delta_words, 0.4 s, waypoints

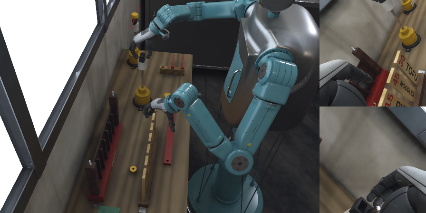R -50 785 1191, 1 100 1, -100 1 6, 38, tips 15 20 124, 21 73 125, 4 73 125. L 35 837 829, 0 100 0, 76 0 -65, 96, tips 15 12 123, 21 -106 124, 4 -106 125. Base. Camera 1065, 3 68 74, 100 -4 0

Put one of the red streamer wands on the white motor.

R up 48t500499500i500500500m500500500 B500500500
